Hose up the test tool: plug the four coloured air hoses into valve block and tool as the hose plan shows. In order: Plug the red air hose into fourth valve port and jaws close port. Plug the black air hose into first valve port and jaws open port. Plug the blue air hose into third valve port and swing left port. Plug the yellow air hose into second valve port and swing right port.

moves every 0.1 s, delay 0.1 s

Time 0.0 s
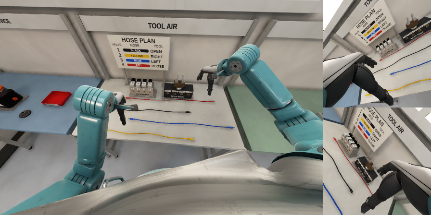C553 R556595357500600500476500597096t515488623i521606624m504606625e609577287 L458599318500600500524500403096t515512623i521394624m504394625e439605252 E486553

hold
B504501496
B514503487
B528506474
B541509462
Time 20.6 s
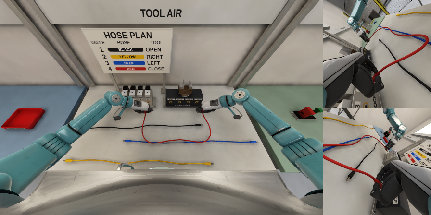C556 R560643341487597520401487500001t517536605i520557607m506545562e606586267 L478643341511597521401512498001t517465606i518442608m506455563e411593273 E500555

L502502503500502500500
Rt502512495i502487492 Lt502486493i503514491
Rt502507498i501491495m500501499 Lt501490495i502511493m500500499
R501501500t502506498i501492495 Lt501493497i502508495
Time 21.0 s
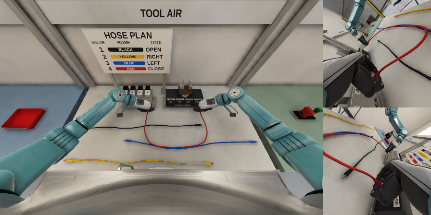C555 R559644342488597520401488500001t517535605i518558607m506545562e605587269 L479644342512597520401512500001t518465606i518442608m506455563e413593275 E500556

Rm500500501
hold
hold
hold
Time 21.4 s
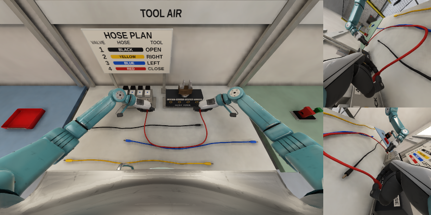C555 R559644342488597520401488500002t518534606i518557607m506545563e605587268 L478644342512597521401512500002t518465606i519442608m506455562e413593274 E500556

R499502507 L500502507500499500500
R498503515 L500504514501498500500
R498504519499500500500 L500505518501498500500
R498505518 L499504517501498500500
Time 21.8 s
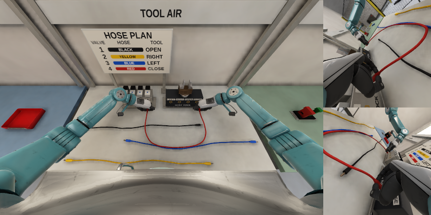C556 R559645347488597520401487500002t518534606i518557607m506545563e601586273 L478645346511597521401512498002t518465606i519442608m506455562e416592277 E500556

R499503513 L500502513
R500501508 L500501508
R500500506 L500499506
R500499506 L500499506
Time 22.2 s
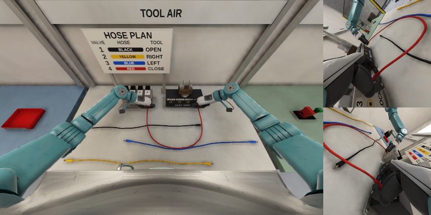C555 R559646351488597520401487500002t518534606i518557607m506545563e597585278 L478646350511597522401512497002t518465606i519442608m506455562e418591280 E500556

R500499507501501499500 L499500506501500501500
R501500507503501499500 L499500506502500501500
R501499507504501500500t501509496i502491495 L499499507503499500500
R502499509504501500500t500511495i502490494 L499499509503499500500t501491496i501510494m500500501
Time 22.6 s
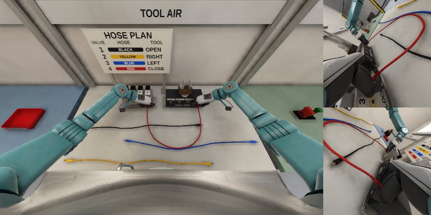C555 R559646354489597522401488500002t518534606i519557607m506545563e596585279 L478646353511597524401512497002t518465606i519442607m506455562e419591281 E500555

R502499511504501500500t500513494i502488493 L498499511503499500500t501489495i501511493
R502499513504501500500t500514493i502486491 L497499513503499500500t501487494i502513492
R501499512503501500500t501515492i502485490 L497499512503499500500t501485493i503515490
R500498512503501500500t501517491i498484489 L497498513504499500500t501484492i504516489
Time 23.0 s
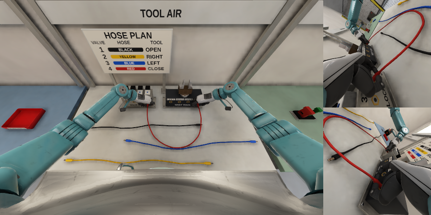C555 R559646356489596527401488500001t519535606i522557607m506545563e595585280 L478646355510596528401512497001t520465605i519442607m506455563e420591282 E500555

R500498515504501501500 L497498515504499500500t500484492i503517488
R502498516504501501500t501517491i503483490 L497498517503499500500t500483491i503517490
R502497515503501500500 L496497516
hold
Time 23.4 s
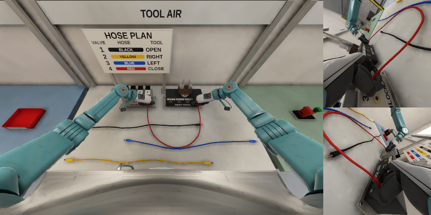C555 R559646358488595530401488499000t521536605i518558608m506545563e595586281 L478646357510595530401512498000t521463605i518442608m506455563e420591283 E500556

hold
hold
hold
hold
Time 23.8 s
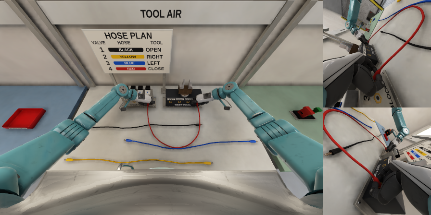C555 R559646359489594531401488499000t521536605i518558608m506545563e595586281 L478646357510595531401512498000t521463605i518441608m506455563e420591283 E500556

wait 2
L496499513
L495500513
L495500514
L495499515
L496499514
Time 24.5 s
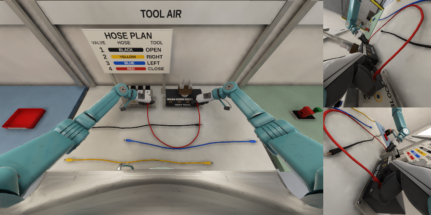C555 R559646359488594531401488498000t521537605i518558608m506545563e595586281 L478646358511595531401512498000t521463605i518441608m506455563e421590283 E500555

hold
L495499514501498500500
hold
hold
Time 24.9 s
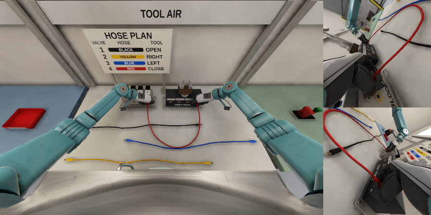C555 R559646359489594531401488499000t521537605i518558608m506545563e594586281 L478646358511594531401512498000t521463605i518441608m506455563e421590283 E500556

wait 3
R502499507 L497499509
R501499503 L498499504
R500500499 L499500499
R500500496 L500500496
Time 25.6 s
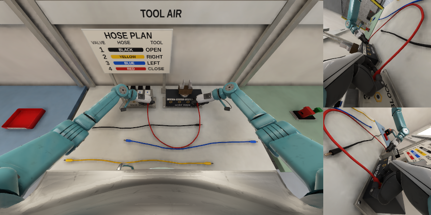C555 R559646357489594532401488500000t520536605i518558608m506545563e596586278 L478646356510594532401512497000t520463605i518441609m506455563e419591280 E500555

R500500496 L500500496
Rt500512493i503486491m500500499 Lt501486492i504516489
Lt500489494i503514491m500500499
Rt501514492i504484490 Lt501487493i504515490
